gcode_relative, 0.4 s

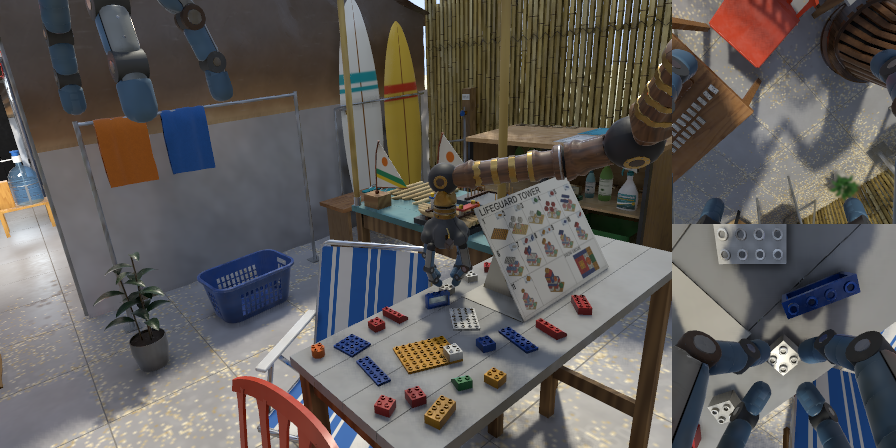R 673 -352 52, 0 0 -100, 100 -3 0, 43, tips 0 -31 179, 32 0 178, 0 31 178, -32 0 179. L 368 478 633, 0 0 -100, 0 -100 0, 195, tips 0 110 179, 110 0 179, 0 -110 179, -110 0 179. Base. Camera -65 572 642, 75 -57 -33, -63 -77 -10

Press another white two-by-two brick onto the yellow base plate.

T1 G91 G1 X-1.1 Y-0.7 Z-11.1 A0.0 B0.0 C-0.3 S43.1
